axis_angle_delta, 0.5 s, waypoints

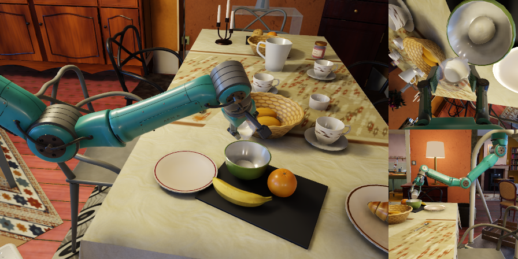R 960 -428 152, 58 16 -80, -81 23 -54, 53. Camera 347 -816 595, 61 58 -54, 70 -72 2

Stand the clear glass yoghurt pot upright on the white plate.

position: -7.3 5.9 0.3; rotation: -0.77 0.54 0.35 33.4; gripper: 4.3
